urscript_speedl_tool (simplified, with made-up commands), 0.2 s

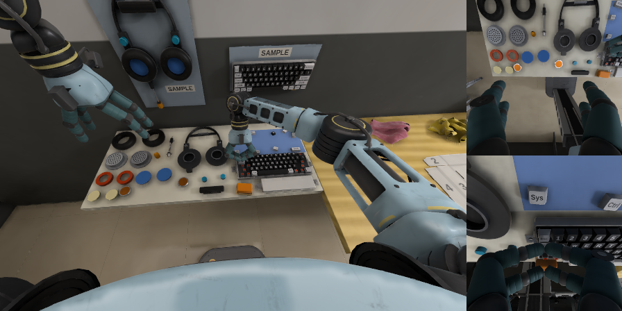R 29 515 334, 4 88 -47, 100 0 9, 0, tips 19 -7 109, 19 8 109, -19 8 109, -19 -8 109. L -265 255 250, 0 100 0, 100 0 8, 112, tips 19 66 131, 19 -66 131, -19 -66 131, -19 66 131. Camera 557, 0 82 57, 100 0 0

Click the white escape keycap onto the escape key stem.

right: speedl(in_tool([0.000, 0.000, 0.000, 0.00, 0.00, 0.00]), a=5)
right: rq_move(255)
right: set_thumb([0.000, 0.002, 0.001])
right: set_index([0.000, -0.005, -0.004])
right: set_middle([0.000, -0.006, -0.006])
right: set_ring([0.000, 0.007, -0.006])
left: speedl(in_tool([0.000, 0.000, 0.000, 0.00, 0.00, 0.00]), a=5)
left: rq_move(0)
left: set_thumb([0.000, 0.000, 0.000])
left: set_index([0.000, 0.000, 0.000])
left: set_middle([0.000, 0.000, 0.000])
left: set_ring([0.000, 0.000, 0.000])
